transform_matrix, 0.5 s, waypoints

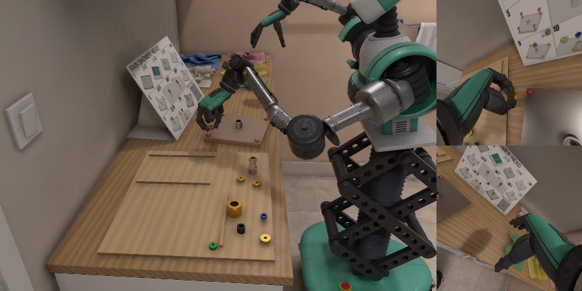R 400 -328 239, 0 0 -100, 100 0 0, 96, tips 15 -12 123, 21 106 124, 4 106 125, -13 107 122, -28 104 102. L 592 77 75, 0 -1 -100, -92 -39 1, 17, tips 15 -30 124, 24 -63 125, 6 -62 125, -10 -43 56, -22 -42 51. Base. Camera 446 1185 625, 10 -87 -49, -100 -10 -3
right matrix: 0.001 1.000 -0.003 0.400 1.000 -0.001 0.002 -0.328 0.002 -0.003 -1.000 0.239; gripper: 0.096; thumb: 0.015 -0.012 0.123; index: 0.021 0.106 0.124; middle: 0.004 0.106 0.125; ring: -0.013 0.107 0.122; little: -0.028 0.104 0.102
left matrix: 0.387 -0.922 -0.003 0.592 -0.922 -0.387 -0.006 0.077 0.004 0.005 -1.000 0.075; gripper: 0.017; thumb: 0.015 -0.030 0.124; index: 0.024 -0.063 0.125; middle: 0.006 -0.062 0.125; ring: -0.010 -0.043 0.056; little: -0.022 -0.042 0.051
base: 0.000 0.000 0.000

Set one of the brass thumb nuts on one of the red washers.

right matrix: 0.000 1.000 -0.003 0.400 1.000 0.000 0.003 -0.328 0.003 -0.003 -1.000 0.239
left matrix: 0.506 -0.862 0.002 0.600 -0.862 -0.506 -0.002 0.055 0.003 0.000 -1.000 0.056; gripper: 0.003; thumb: 0.017 -0.043 0.121; index: 0.022 -0.056 0.123; middle: 0.006 -0.056 0.123; ring: -0.011 -0.043 0.056
